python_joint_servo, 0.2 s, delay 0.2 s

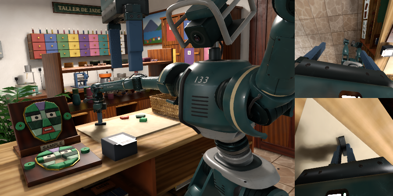R joints 65 82 -72 38 -87 83 -24, 309 -755 35, 0 0 -100, -34 -94 0, 16. L joints -27 141 58 82 134 -109 37, 409 252 423, 0 0 -100, 0 -100 0, 110. Torso joints 377. Base. Camera 522 657 438, -35 -92 -19, -93 36 -5
right.servo_j([1.128, 1.428, -1.262, 0.672, -1.510, 1.444, -0.420])
right.gripper.move(0.016)
left.servo_j([-0.478, 2.470, 1.010, 1.429, 2.336, -1.896, 0.644])
left.gripper.move(0.110)
torso.move(0.377)
base.move(0.000, 0.000, 0.000)

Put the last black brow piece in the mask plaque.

right.servo_j([1.266, 1.467, -1.196, 0.753, -1.647, 1.597, -0.397])
right.gripper.move(0.000)
